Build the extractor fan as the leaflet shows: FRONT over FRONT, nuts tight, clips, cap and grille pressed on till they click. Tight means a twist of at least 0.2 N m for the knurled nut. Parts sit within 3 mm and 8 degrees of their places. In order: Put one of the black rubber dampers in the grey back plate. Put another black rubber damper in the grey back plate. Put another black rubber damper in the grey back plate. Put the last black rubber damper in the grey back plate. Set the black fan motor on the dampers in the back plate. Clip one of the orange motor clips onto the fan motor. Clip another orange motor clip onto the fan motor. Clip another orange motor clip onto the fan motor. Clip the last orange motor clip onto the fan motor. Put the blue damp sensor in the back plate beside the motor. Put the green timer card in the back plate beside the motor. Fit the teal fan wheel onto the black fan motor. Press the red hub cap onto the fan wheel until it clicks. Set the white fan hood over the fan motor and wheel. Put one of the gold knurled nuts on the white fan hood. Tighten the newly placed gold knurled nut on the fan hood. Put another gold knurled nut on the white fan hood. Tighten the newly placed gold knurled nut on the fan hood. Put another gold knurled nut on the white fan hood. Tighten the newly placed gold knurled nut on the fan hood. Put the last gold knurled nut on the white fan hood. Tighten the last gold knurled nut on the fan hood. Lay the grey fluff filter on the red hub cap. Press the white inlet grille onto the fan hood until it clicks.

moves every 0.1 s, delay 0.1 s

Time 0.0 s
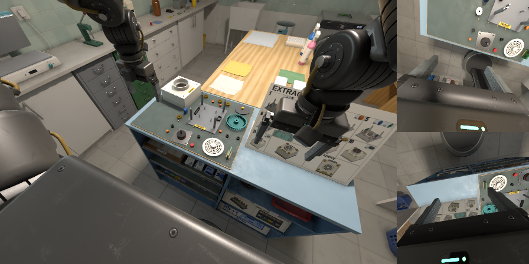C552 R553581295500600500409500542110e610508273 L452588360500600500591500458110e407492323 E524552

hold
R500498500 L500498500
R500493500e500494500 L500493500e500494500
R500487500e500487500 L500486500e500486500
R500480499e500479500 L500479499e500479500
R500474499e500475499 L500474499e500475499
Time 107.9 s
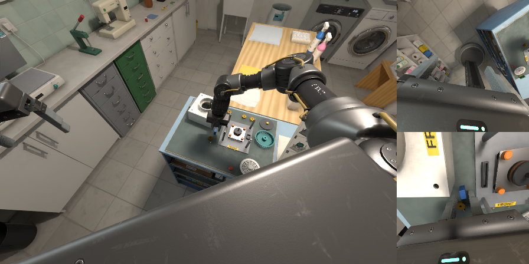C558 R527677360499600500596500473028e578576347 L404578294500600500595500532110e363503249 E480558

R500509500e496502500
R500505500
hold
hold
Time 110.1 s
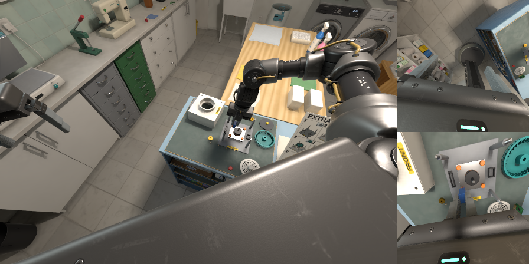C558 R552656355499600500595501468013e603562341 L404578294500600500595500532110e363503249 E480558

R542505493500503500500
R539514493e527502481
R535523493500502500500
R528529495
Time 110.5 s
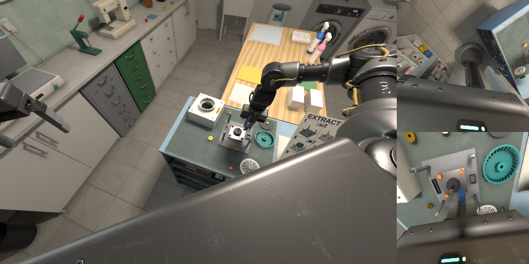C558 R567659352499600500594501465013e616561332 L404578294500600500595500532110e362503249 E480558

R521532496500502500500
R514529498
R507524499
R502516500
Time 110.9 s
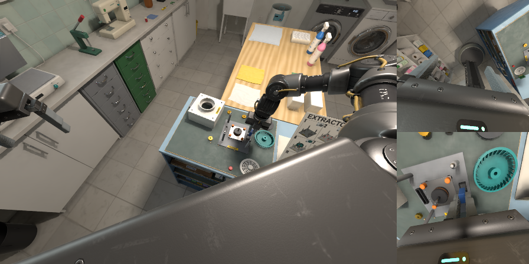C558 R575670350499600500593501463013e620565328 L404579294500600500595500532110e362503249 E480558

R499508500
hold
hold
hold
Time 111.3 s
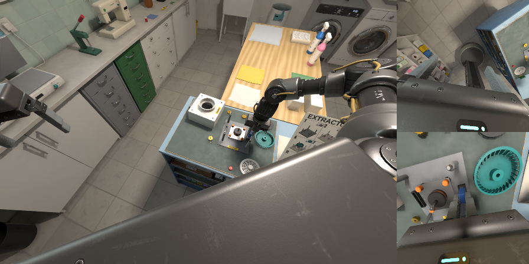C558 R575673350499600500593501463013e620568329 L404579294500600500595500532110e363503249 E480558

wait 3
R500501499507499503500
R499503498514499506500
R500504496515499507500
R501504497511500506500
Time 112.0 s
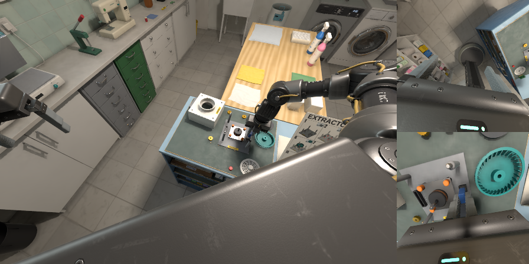C558 R575674350496600508593506464013e624568325 L404579293500600500595500532110e363503248 E480558

R501504498506500503500
R500504500
R500503500499500499500
R500502499497500499500
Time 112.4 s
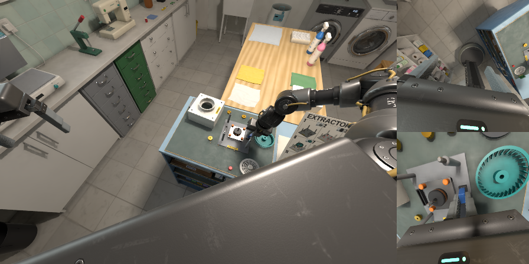C558 R574675350491598518593514466013e627569321 L404578294500600500595500532110e362503249 E480558

R500502499493500497500
R499502501490500496500
R499503502488500494500
R498503503489500494500e477500520
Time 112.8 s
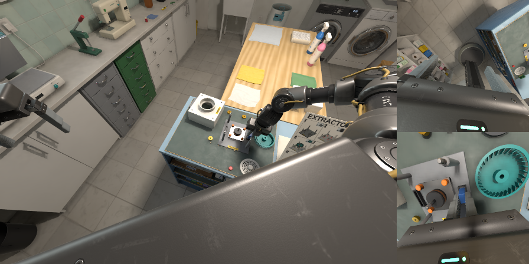C558 R575676350494599510593509465013e624570324 L404578294500600500595500532110e362503249 E480558

R499502502493500496500
R499500501497500498500
hold
hold
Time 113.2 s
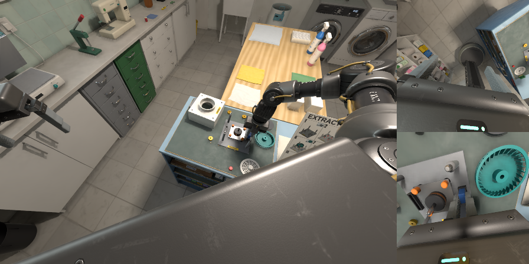C558 R575677350500600500593500464013e619570329 L404579293500600500595500532110e363503248 E480558

hold
R500502500
R500504500
R500506500
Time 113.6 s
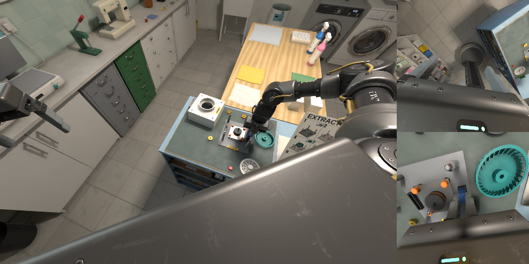C558 R574677350499600500593501464013e618570330 L404578294500600500595500532110e362503249 E480558

R500505500
hold
hold
hold
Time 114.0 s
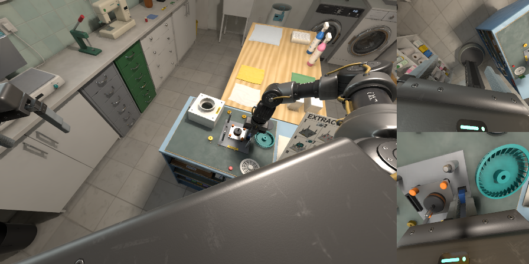C558 R574679351500600500593500464013e618571330 L404578294500600500595500532110e362503249 E480558

hold
R500501500500500500514
R500501500500500500511
hold
hold
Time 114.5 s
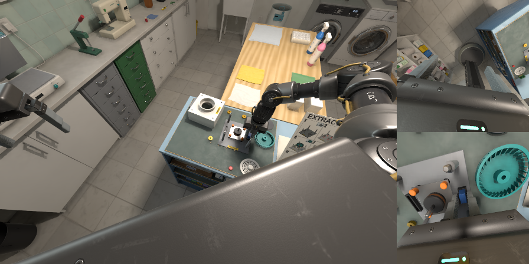C558 R574679350500600500593500464027e618571330 L404578294500600500595500532110e363503249 E480558

R500496499
R500489499
R500479500
R500470501
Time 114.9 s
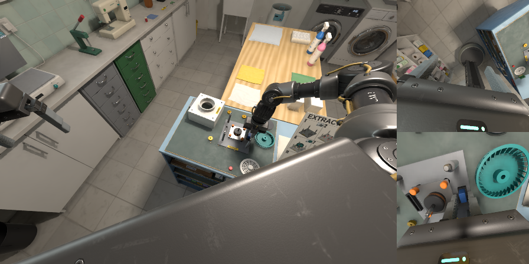C558 R574677350500600500593500464024e618570329 L404578294500600500595500532110e363503249 E480558

R500464497
R502462490
R505466481
R507473473e517484487
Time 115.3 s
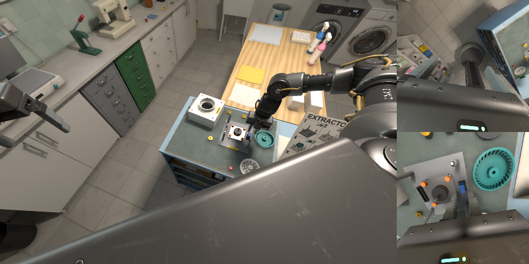C558 R574665349499600500593501464024e622564327 L404578294500600500595500532110e363503249 E480558

R509483464
R510492455
R512498449
R513502447
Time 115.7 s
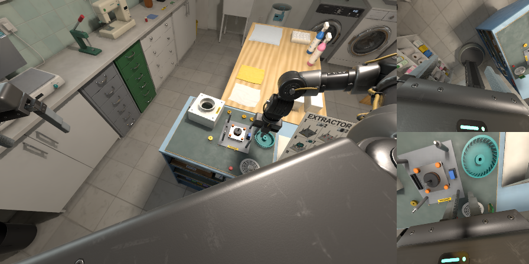C558 R577657337500600501593501464024e629560321 L404578294500600500595500532110e363503249 E480558

R513506447
R513511447499501500500
R512516449
R511521452
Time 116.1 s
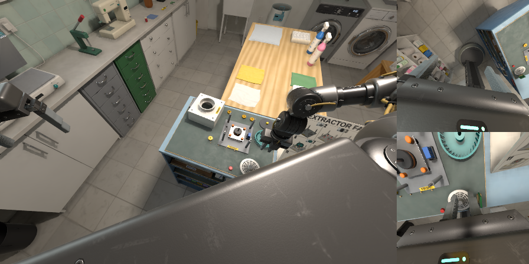C558 R582659317500600500593500464024e636561313 L404578294500600500595500532110e362503249 E480558

R510524459
R508525465500500500500
R507521475
R504515484
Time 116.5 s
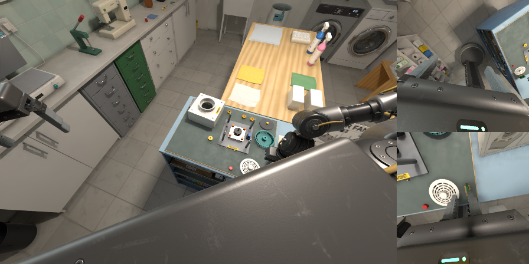C558 R585668301500600500593500463024e639566307 L404578294500600500595500532110e363503249 E480558

R502509492
R500505496500500500500
hold
R500501499
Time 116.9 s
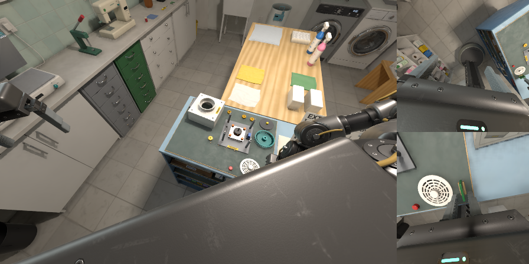C558 R586672296500600500593500463024e640568305 L404578294500600500595500532110e362503249 E480558

hold
hold
hold
R499504500500502500500
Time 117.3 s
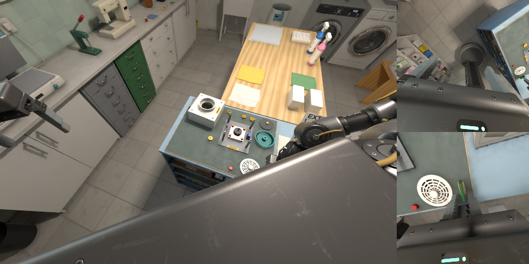C558 R586672296500600500593500463024e640568305 L404578294500600500595500532110e362503249 E480558

R499509501500503500500
R499513501e495505506
R500514501e495505506
R499512500
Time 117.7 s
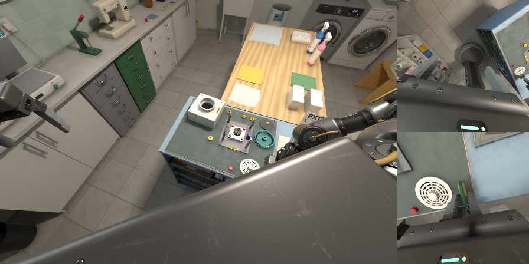C558 R586676296500600500592500461024e639570306 L404578294500600500595500532110e363503249 E480558

R500510499
R500505499
R500502500
hold
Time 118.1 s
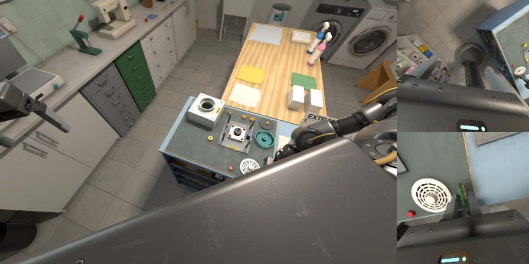C558 R586679296500600500592500461024e637571308 L404578294500600500595500532110e363503249 E480558

hold
R500500500500500500476
hold
hold
hold
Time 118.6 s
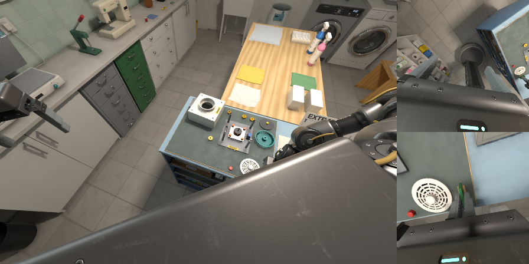C558 R586679296500600500592500461006e637571308 L404578294500600500595500532110e363503249 E480558

hold
hold
R500496500
R500489500
R499479502
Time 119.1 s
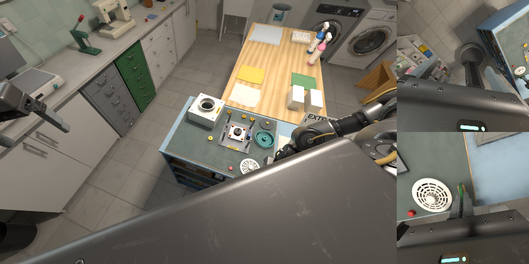C558 R586678296500600500592500461005e637571308 L404578294500600500595500532110e363503249 E480558

R498470506
R494462514
R491456524500500500500
R487455537
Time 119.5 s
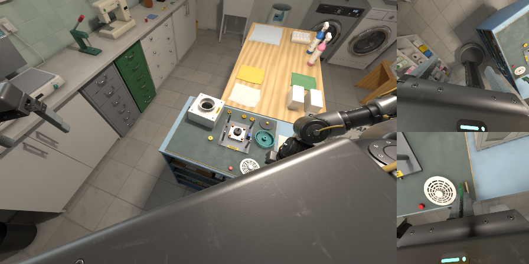C558 R585667299500600500592500461005e639566307 L404578294500600500595500532110e362503249 E480558

R484460549
R480470557e479485530
R477478562500499499500e474487534
R475487563e470490535
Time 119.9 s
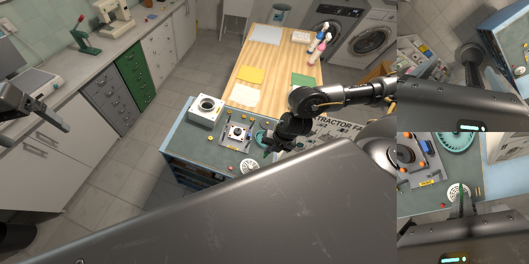C558 R579653318500600500592500461005e636560313 L404578294500600500595500532110e363503249 E480558

R475494559e470494532
R474498555
R474499549
R474500544
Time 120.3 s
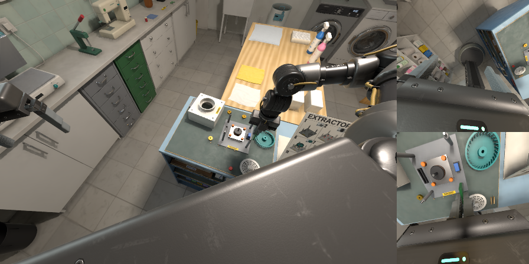C558 R570650339500600500592500462005e625557326 L404578294500600500595500532110e363503249 E480558

R474501538
R473504533501499500500
R473509527
R473515522500499500500
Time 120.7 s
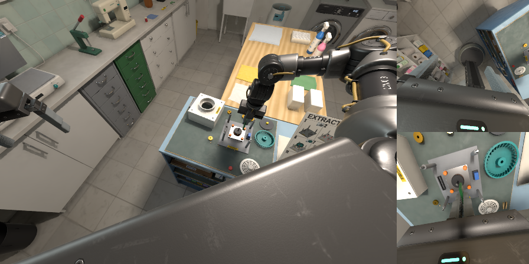C558 R560651354500600500593500462005e613557335 L404578294500600500595500532110e363503249 E480558

R473520518
R474525514
R475531511e470516512
R479531508
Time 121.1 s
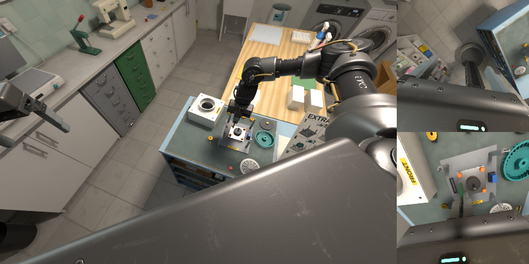C558 R550659361500600499593499463005e602562341 L404578294500600500595500532110e363503249 E480558

R482527505
R487522503
R491517502
R496510501
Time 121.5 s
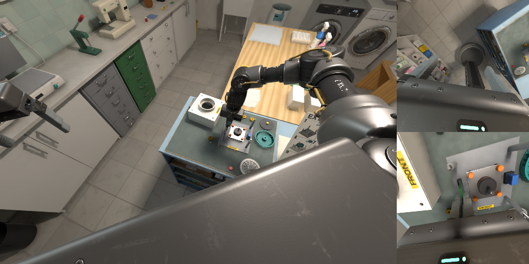C558 R544670363500600500593500463005e593568344 L404578294500600500595500532110e363503249 E480558

R498504500
hold
R500500500
R500500500500499500500
hold
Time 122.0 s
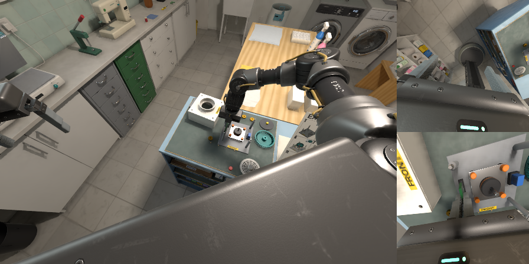C558 R543672363500600500593500463005e591570345 L404578294500600500595500532110e363503249 E480558

hold
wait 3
R499502499504501499500
R499504498507501498500
R499505498507501497500
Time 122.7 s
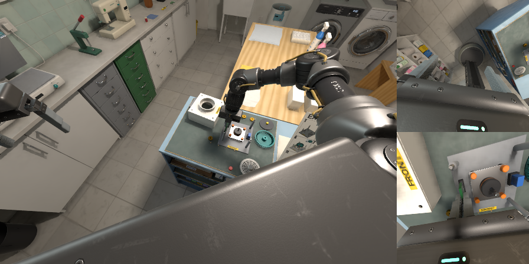C558 R543672363501600501593500463005e591570345 L404578294500600500595500532110e363503249 E480558

R500505498505500498500
R500504499
R500504499
R500503500499500500500
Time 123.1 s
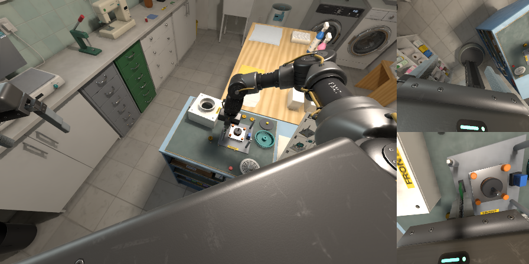C558 R543674362503600508593500463005e590572344 L404578294500600500595500532110e363503249 E480558

R499503499
R499502499497500501500
R500502500495500502500
R500502501494500503500
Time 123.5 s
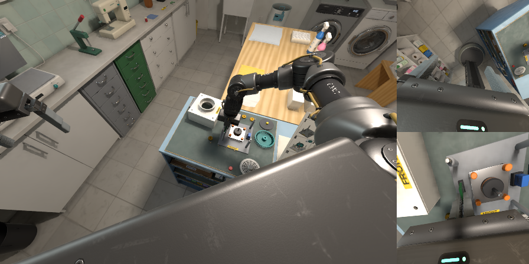C558 R542675362503600507593500463005e590572344 L404578294500600500595500532110e362503249 E480558

R500502501495500502500
R500502501
hold
hold
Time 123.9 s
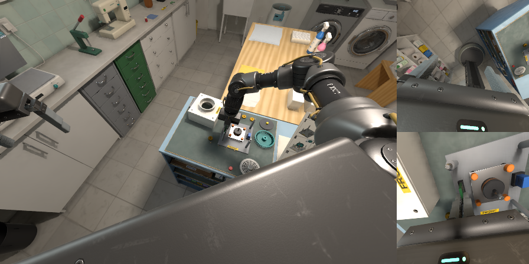C558 R543676363501600500593500463005e590573344 L404578294500600500595500532110e362503249 E480558

hold
R500502500
R500504500
R500505500
R500504500
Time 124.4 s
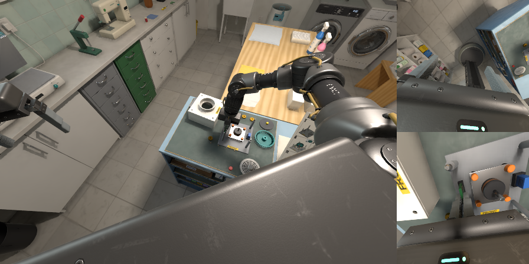C558 R543676363501600500593500463005e590573344 L404578294500600500595500532110e363503249 E480558

hold
R500501500
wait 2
R500501500500500500533
hold
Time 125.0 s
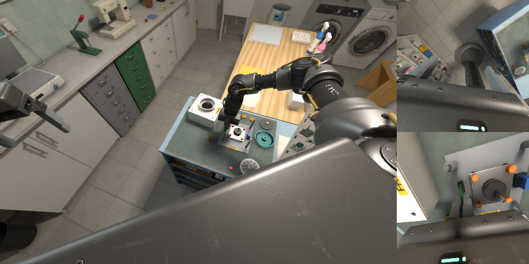C558 R543677363501600500593500463005e589574344 L404578294500600500595500532110e363503249 E480558

hold
hold
hold
hold
